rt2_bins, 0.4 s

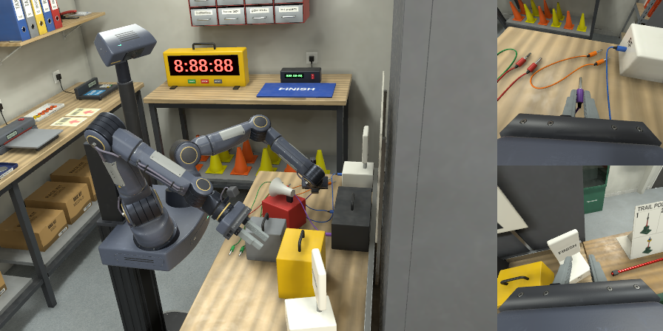R 505 -359 1151, 81 -14 -57, -17 -98 0, 32. L 550 463 862, -8 73 -68, 99 10 0, 13. Base. Camera 810 -1457 1957, -25 86 -45, 97 24 -8

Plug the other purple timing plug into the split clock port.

0 128 128 128 128 128 128 181 135 80 181 127 128 97 255 128 128 128
